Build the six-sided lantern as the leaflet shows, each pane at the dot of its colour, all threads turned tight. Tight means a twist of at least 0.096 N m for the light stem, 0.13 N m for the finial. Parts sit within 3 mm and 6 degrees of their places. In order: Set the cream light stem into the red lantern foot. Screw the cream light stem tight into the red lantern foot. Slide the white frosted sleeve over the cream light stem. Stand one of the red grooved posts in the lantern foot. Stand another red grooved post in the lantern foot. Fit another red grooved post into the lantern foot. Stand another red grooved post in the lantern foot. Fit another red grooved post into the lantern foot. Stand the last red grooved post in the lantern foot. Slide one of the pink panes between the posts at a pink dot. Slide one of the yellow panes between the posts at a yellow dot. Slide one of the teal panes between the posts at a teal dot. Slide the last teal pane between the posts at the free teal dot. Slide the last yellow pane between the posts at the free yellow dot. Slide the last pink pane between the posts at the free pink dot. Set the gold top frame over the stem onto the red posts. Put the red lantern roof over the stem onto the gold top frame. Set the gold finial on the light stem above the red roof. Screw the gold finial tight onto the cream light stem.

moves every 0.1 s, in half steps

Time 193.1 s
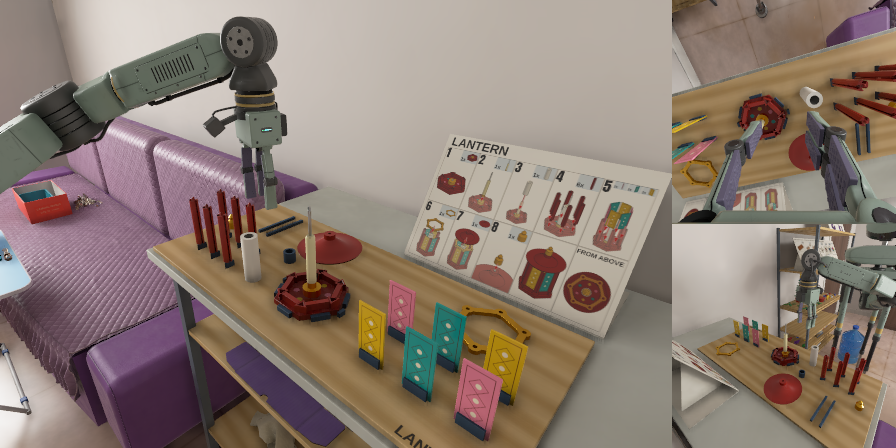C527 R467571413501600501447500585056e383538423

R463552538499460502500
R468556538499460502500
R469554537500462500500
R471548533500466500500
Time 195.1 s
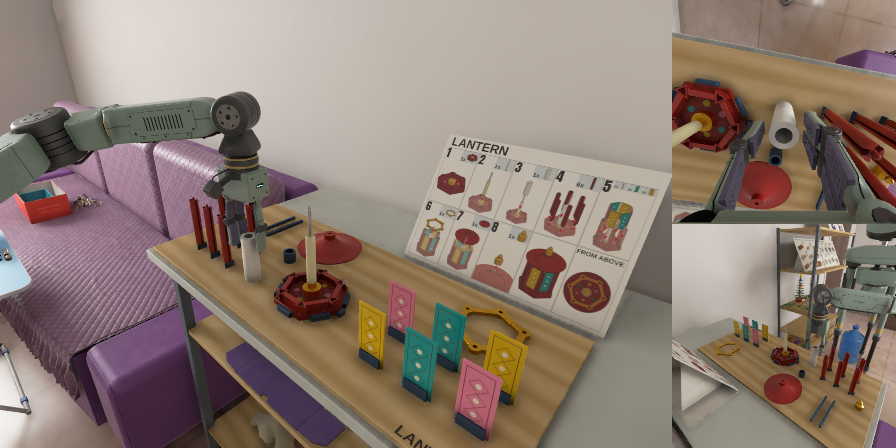C527 R457599424500600500418500558046e368550432

R500514500
hold
hold
R500484500
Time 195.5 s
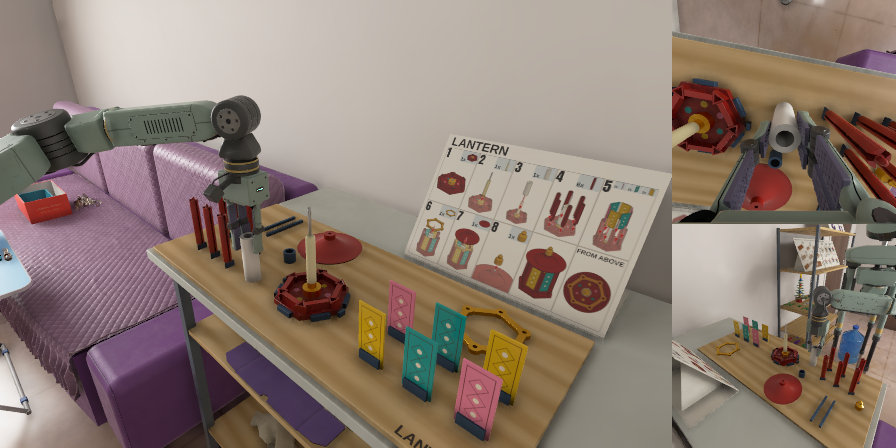C527 R457600424500600500418500558032e368551433

R502464501
R504436498500496500495
R509418494500492500500
R517406490500480500500
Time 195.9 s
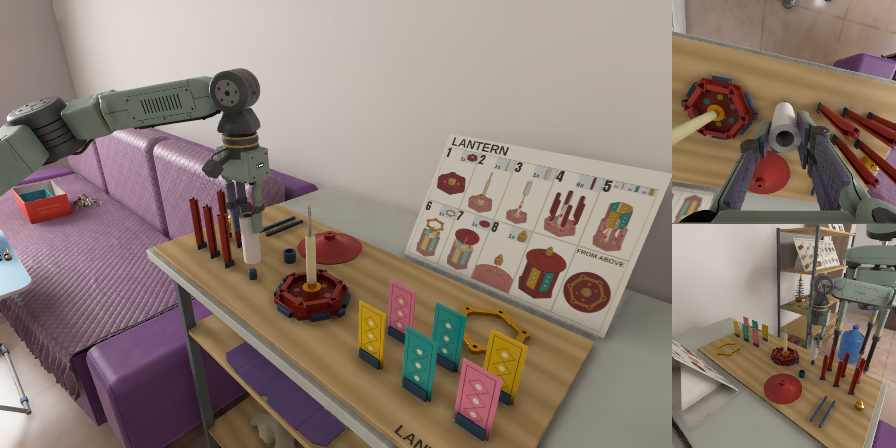C527 R458587424500600500416500554031e370545431

R526404484500470500500
R534400480500462500500
R535400478500460500500
R535402478500460500500
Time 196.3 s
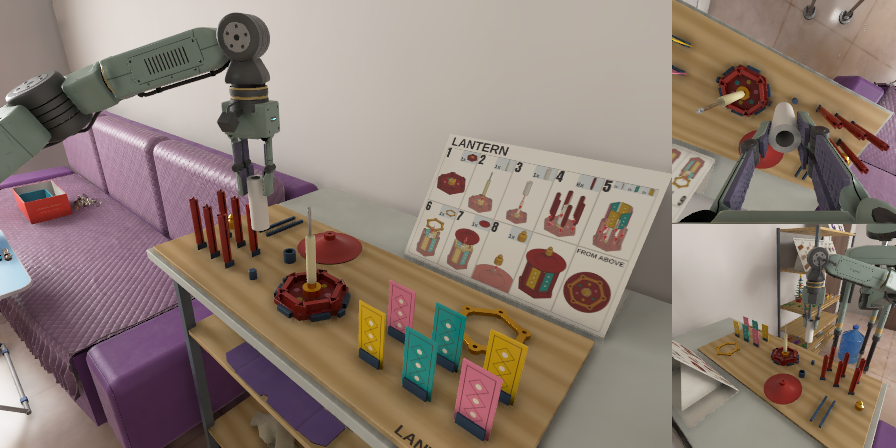C527 R465566420500600500405500530031e378535424

R537408480500462500500
R542420476500462500500
R550432472500460500500
R556454466503460500500
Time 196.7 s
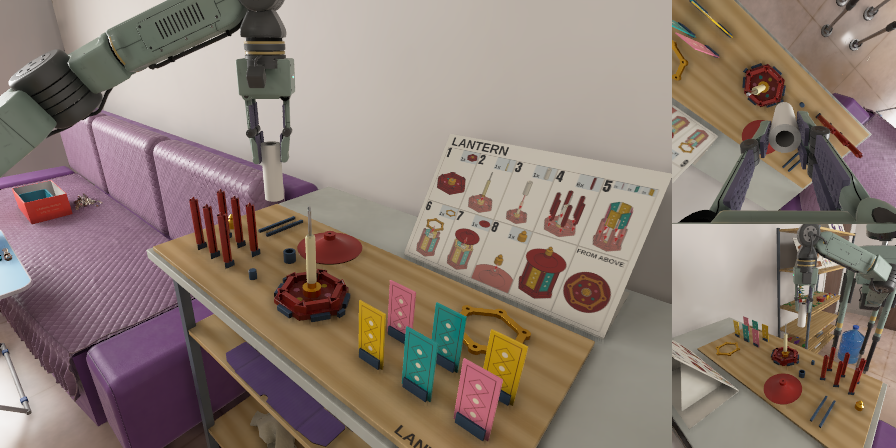C527 R474550415500600499400500502031e390526413

R563472464503460500500
R563490464503466500500
R558502468500470500500
R542508476501478498500
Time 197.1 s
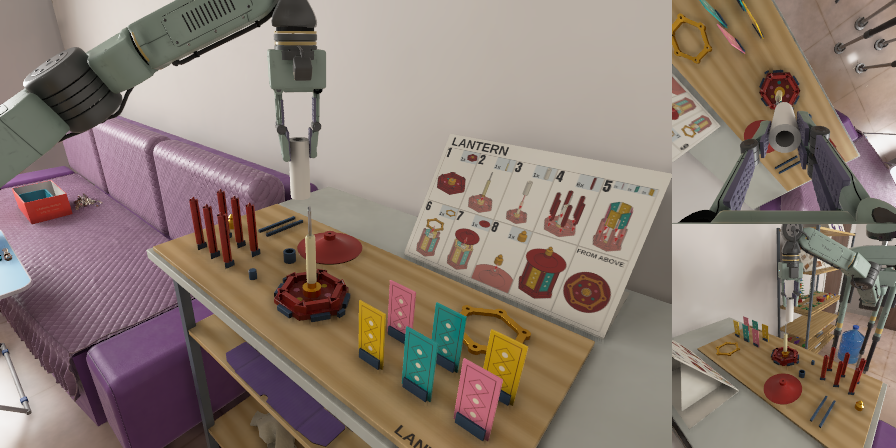C527 R485548409499600500402499481031e404525401

R529508484501486498500
R513504492
hold
hold
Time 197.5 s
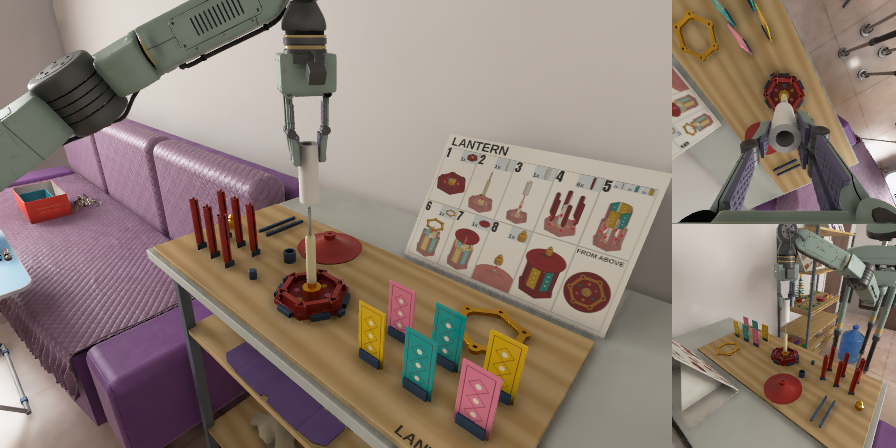C527 R489549406500600500403500475031e408526398

hold
R500500500
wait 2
R500514503499500502500
R502532504
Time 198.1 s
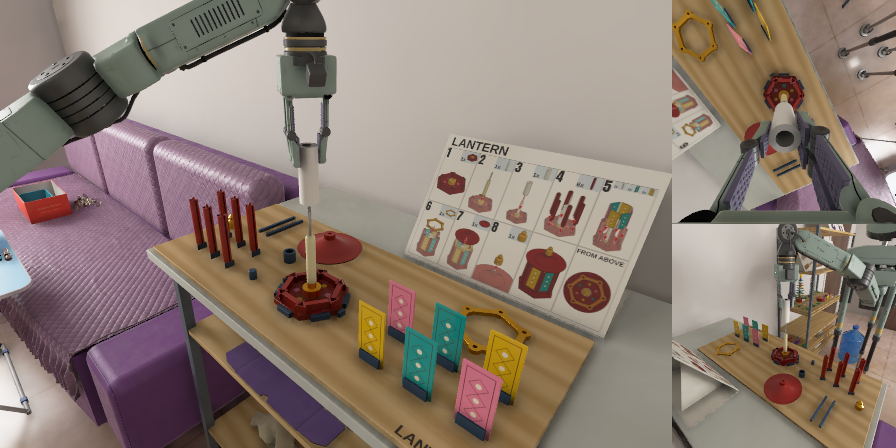C527 R489550406500600500403500475031e408526398

R502556504499500502500
R502568501
R498564499
R498554499
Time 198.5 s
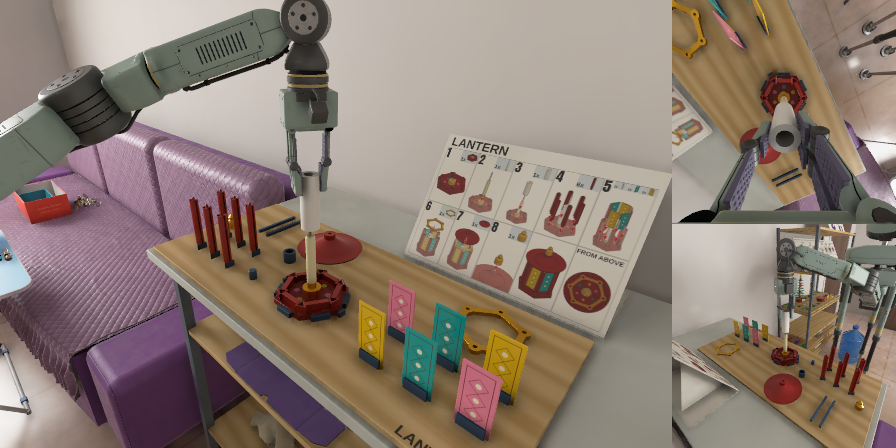C527 R489564407499600500403499475031e405531405

R500550500
R500550500
R500560500
R500572500
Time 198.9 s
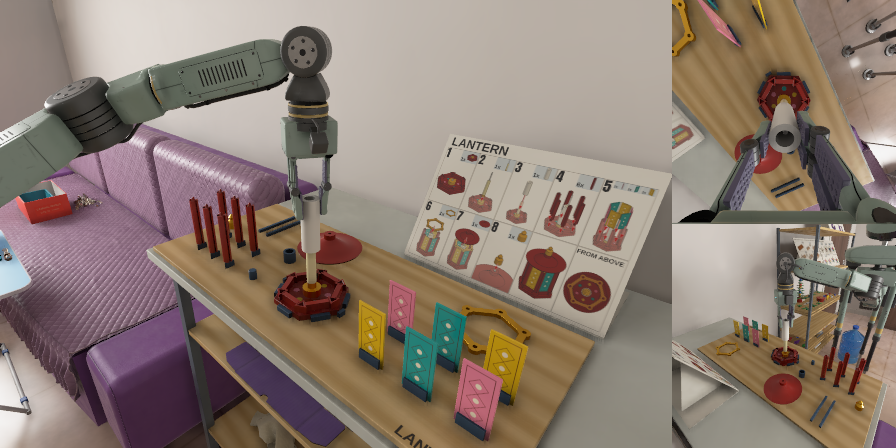C527 R489575407499600500403499475031e403536410

R499580502
R500576500
R500562500
R500548500
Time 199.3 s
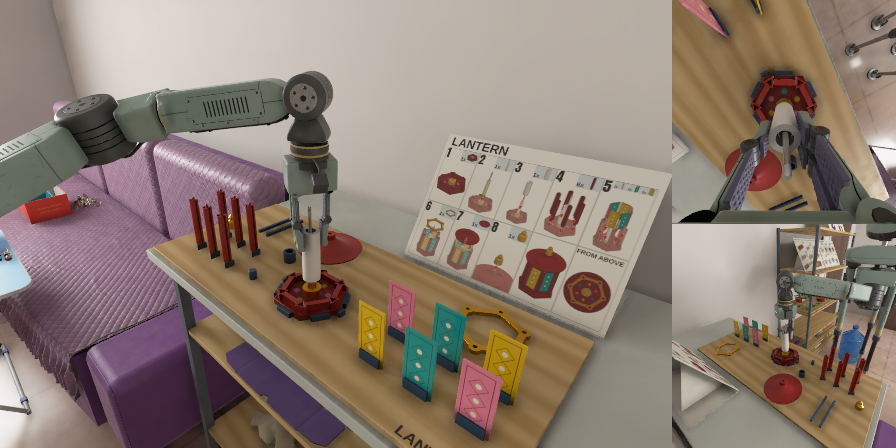C527 R489590407499600500403499475031e401542414

R500532500
R500522500
R500512500
hold
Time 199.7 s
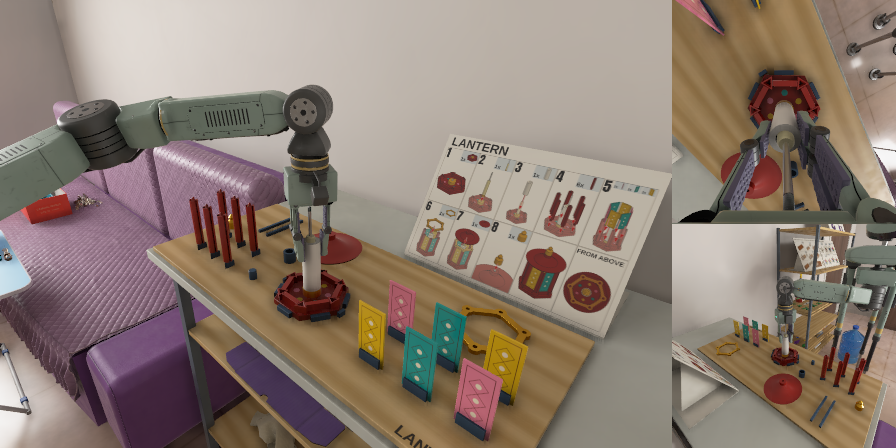C527 R489594407499600500403499475031e401545416

hold
R500498500500500500514
R500496500
hold
R500494500
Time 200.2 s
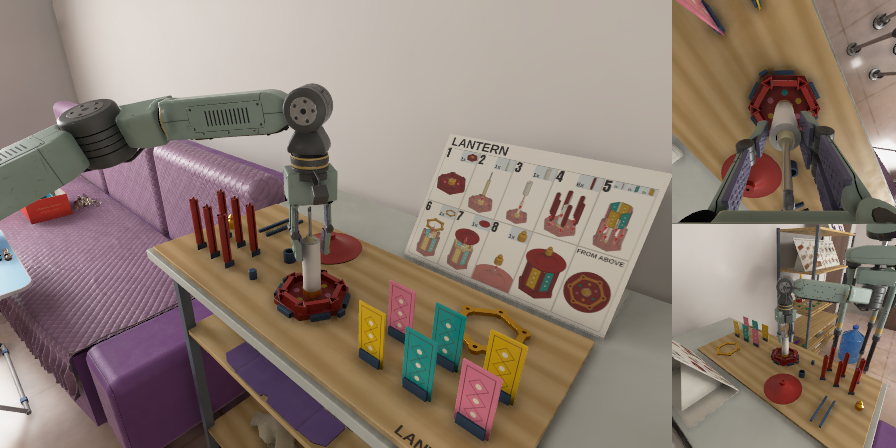C527 R489594407499600500403499475039e401544416

R500482500
R500466500
R500442500
R500424500
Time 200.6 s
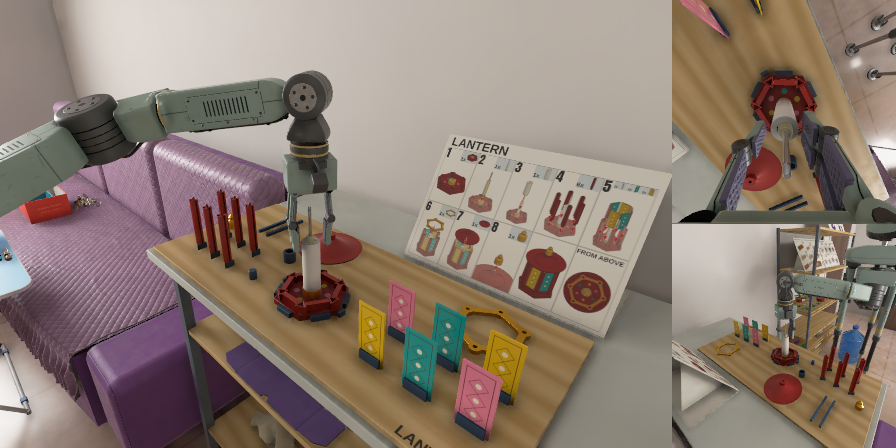C527 R489587407499600499403499475046e401542414

R500410500
R499408502500500500494
R489428512
R477454528
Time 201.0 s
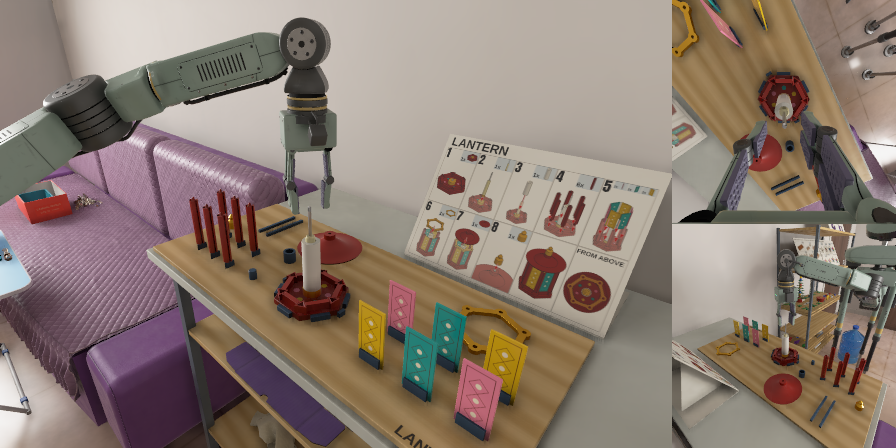C527 R489569408499600499403499475040e402534409

R460480552
R444492571
R435504581
R431512583
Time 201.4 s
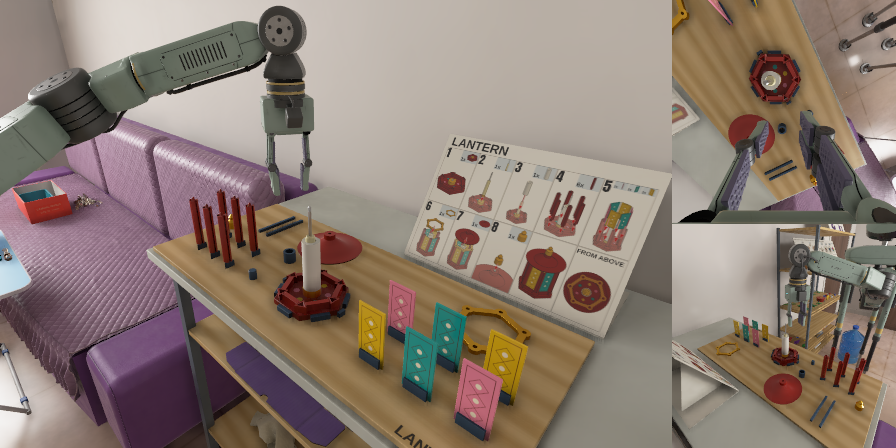C527 R480566418500600500403499475039e392533416

R432522581
R433530583500498500500e430508539
R433540583
R437546578
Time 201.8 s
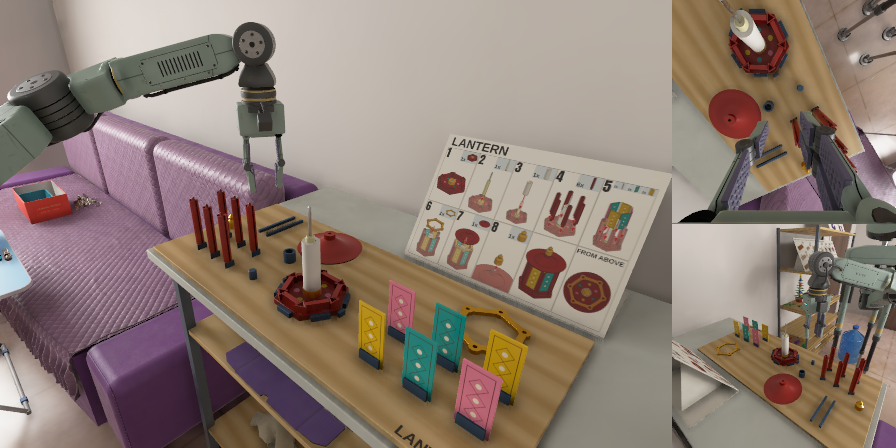C527 R466571435500600500403500474039e378535424

R444544568500500500500
R456536555
R471530533
R486524517
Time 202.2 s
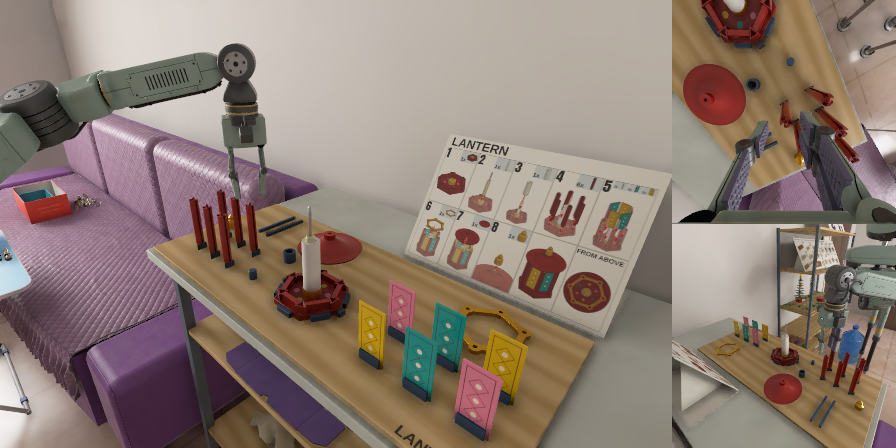C527 R454581448500600499403500474039e368539429

R495514507
hold
hold
hold
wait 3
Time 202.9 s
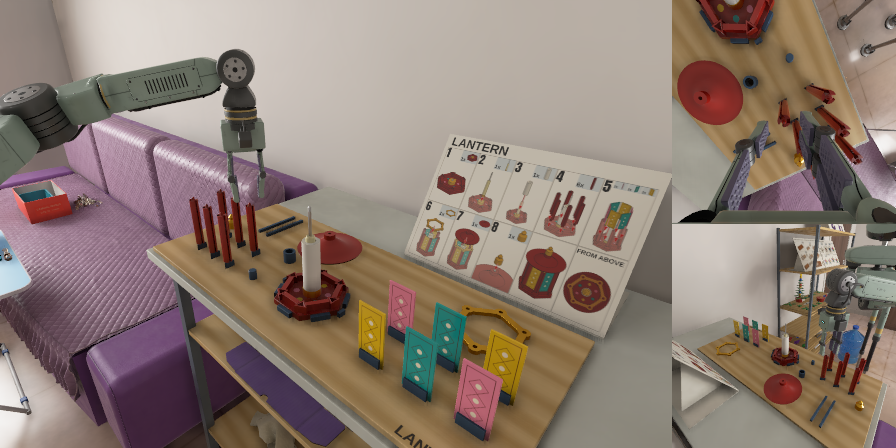C527 R454582449500600500403500474039e368540429

R500516500
R500534500
R500552500
R501558498501498498470
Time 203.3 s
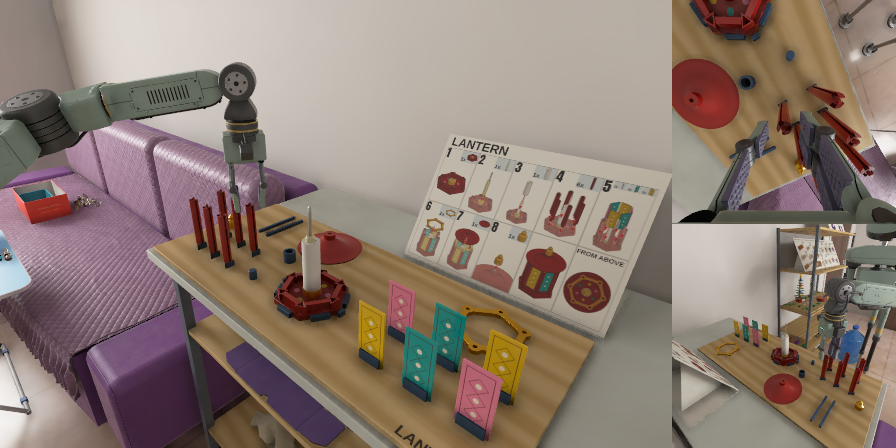C527 R454590449500600500403500474039e367542430

R501552498
R500534500
R500516500
R498506499
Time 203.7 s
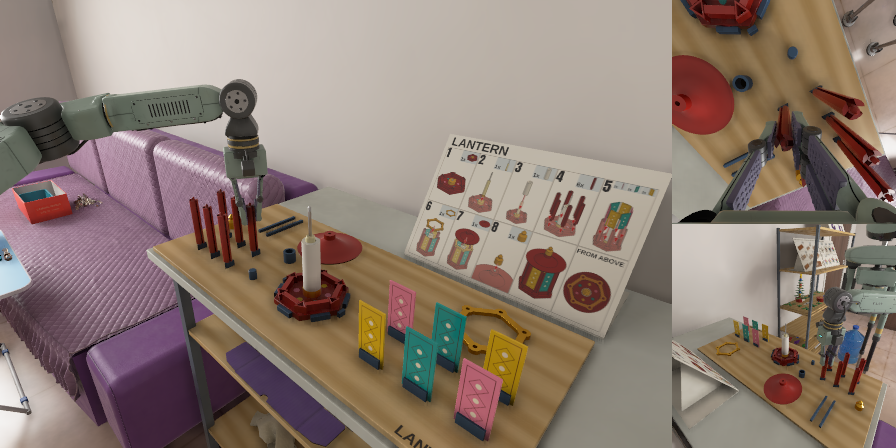C527 R454596449500600500404500473018e365546432

hold
hold
R500484500
R503466500
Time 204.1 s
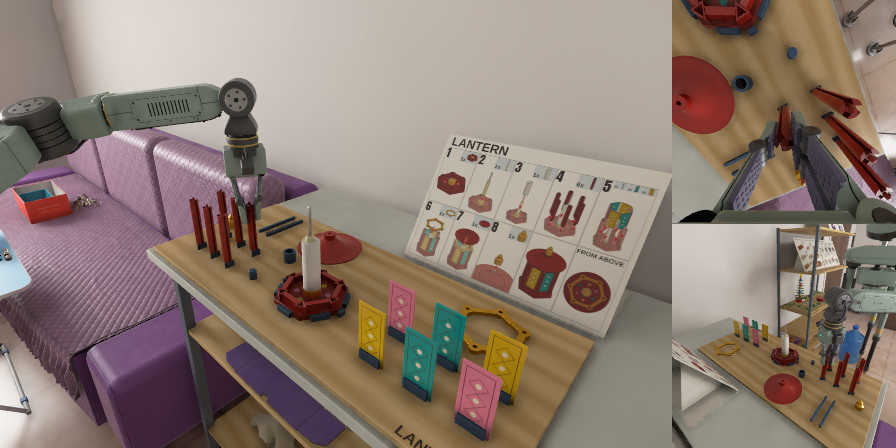C527 R454594449500600500404500473017e365546432

R517440500
R537428500
R562422495
R580426488500502500500
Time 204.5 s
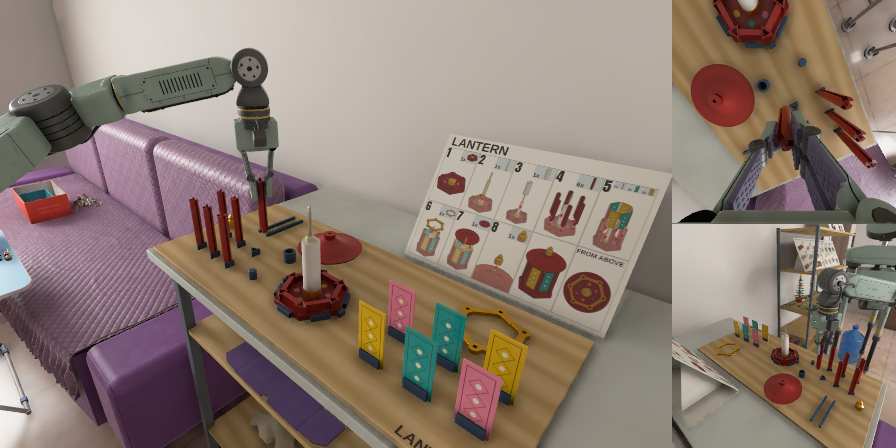C527 R463580449500600499404500473017e375540427

R588442467
R588460445
R585482426
R581494415502502501500
